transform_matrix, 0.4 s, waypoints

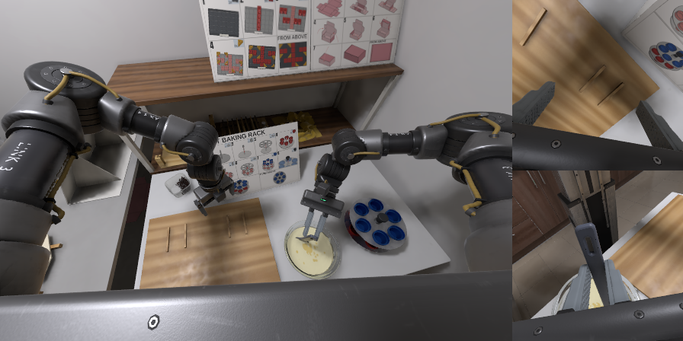R 276 -172 986, -77 37 -52, 43 90 0, 20. L 420 120 933, 0 0 -100, 65 -76 0, 110. Base. Head -3 53. Camera 125 -3 1510, 60 -3 -80, -4 -100 0
right matrix: -0.470 0.431 -0.770 0.276 0.226 0.902 0.367 -0.172 0.853 -0.001 -0.522 0.986; gripper: 0.020
left matrix: 0.762 0.647 0.002 0.420 0.647 -0.762 0.000 0.120 0.002 0.001 -1.000 0.933; gripper: 0.110
base: 0.000 0.000 0.000
head: -0.044 0.927

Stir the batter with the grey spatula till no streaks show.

right matrix: -0.471 0.431 -0.770 0.216 0.226 0.903 0.367 -0.162 0.853 -0.001 -0.522 0.987; gripper: 0.000
